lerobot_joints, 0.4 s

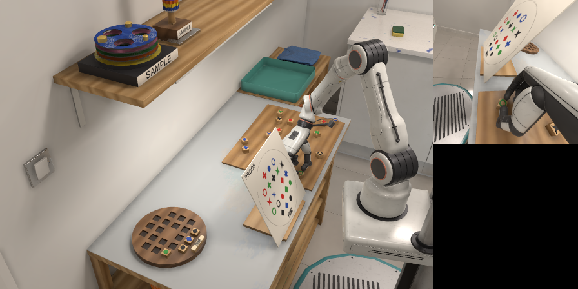R joints 55 31 116 17 73 -142, 354 -230 788, -21 18 -96, 70 71 -2, 10, tips 24 40 155, 26 81 158, 9 62 98, -14 58 87, -31 57 79. Torso joints 485. Base. Camera 368 1173 1971, 18 -78 -60, -98 -22 -2
{"j1.pos": 55.2, "j2.pos": 30.8, "j3.pos": 116.4, "j4.pos": 17.5, "j5.pos": 72.5, "j6.pos": -142.2, "grip.pos": 7, "thumb_x.pos": 24.2, "thumb_y.pos": 40.4, "thumb_z.pos": 155.1, "index_x.pos": 25.6, "index_y.pos": 81.3, "index_z.pos": 158.4, "middle_x.pos": 9.0, "middle_y.pos": 61.8, "middle_z.pos": 97.8, "ring_x.pos": -14.4, "ring_y.pos": 57.8, "ring_z.pos": 86.8, "little_x.pos": -30.7, "little_y.pos": 56.8, "little_z.pos": 78.7, "t1.pos": 485.4, "forward.pos": 0.0, "left.pos": 0.0, "turn_left.pos": 0.0}

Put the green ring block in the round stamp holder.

{"j1.pos": 55.3, "j2.pos": 30.4, "j3.pos": 116.5, "j4.pos": 17.3, "j5.pos": 72.7, "j6.pos": -142.1, "grip.pos": 19, "thumb_x.pos": 23.2, "thumb_y.pos": 30.1, "thumb_z.pos": 156.2, "index_x.pos": 24.2, "index_y.pos": 98.0, "index_z.pos": 157.1, "middle_x.pos": 9.1, "middle_y.pos": 61.8, "middle_z.pos": 100.8, "ring_x.pos": -14.3, "ring_y.pos": 57.8, "ring_z.pos": 89.8, "little_x.pos": -29.7, "little_y.pos": 55.8, "little_z.pos": 81.7, "t1.pos": 485.4, "forward.pos": 0.0, "left.pos": 0.1, "turn_left.pos": 0.0}
